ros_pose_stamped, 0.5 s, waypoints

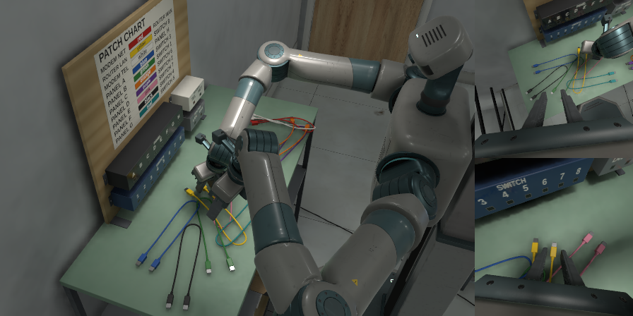R 631 63 20, 35 -23 -91, -55 -83 0, 34. L 474 335 262, 36 -10 -93, -27 -96 0, 36. Base. Camera 211 977 1054, 24 -70 -67, -94 -34 2
right_pose: {position: {x: 0.6314, y: 0.0634, z: 0.0196}, orientation: {x: 0.935, y: -0.282, z: 0.205, w: 0.061}}
right_gripper: {position: 0.0344}
left_pose: {position: {x: 0.4739, y: 0.3349, z: 0.2617}, orientation: {x: 0.973, y: -0.133, z: 0.188, w: 0.026}}
left_gripper: {position: 0.0360}
base: {forward: 0.0000, left: 0.0000, turn_left: 0.000}

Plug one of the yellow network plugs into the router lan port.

right_pose: {position: {x: 0.6318, y: 0.0635, z: 0.0184}, orientation: {x: 0.935, y: -0.282, z: 0.205, w: 0.061}}
right_gripper: {position: 0.0004}
left_pose: {position: {x: 0.4738, y: 0.3352, z: 0.2616}, orientation: {x: 0.973, y: -0.133, z: 0.188, w: 0.026}}
base: {forward: 0.0002, left: 0.0002, turn_left: 0.000}
